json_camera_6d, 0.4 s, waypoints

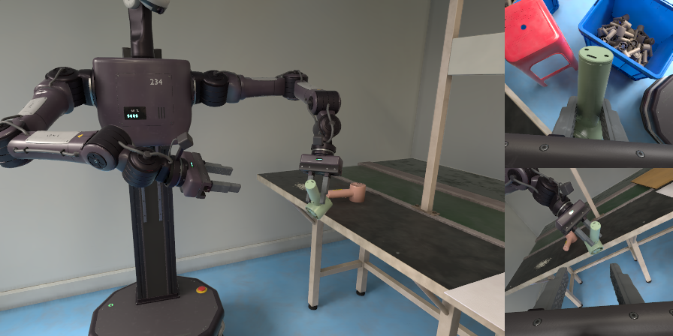R -51 26 806, 85 14 51, 34 60 -72, 53. L 175 85 938, -19 96 -19, -88 -8 46, 28. Camera 406, 1 -97 -25
{"right": {"position": [-0.051, 0.026, 0.806], "rotation": [0.407, -0.785, -0.468, 0.337, 0.605, -0.721], "gripper": 0.053}, "left": {"position": [0.175, 0.085, 0.938], "rotation": [-0.430, -0.252, -0.867, -0.884, -0.079, 0.461], "gripper": 0.028}}

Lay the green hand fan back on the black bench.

{"right": {"position": [-0.051, 0.026, 0.805], "rotation": [0.406, -0.785, -0.468, 0.337, 0.605, -0.721], "gripper": 0.053}, "left": {"position": [0.286, 0.085, 0.975], "rotation": [-0.617, 0.108, -0.780, -0.769, 0.130, 0.626], "gripper": 0.000}}
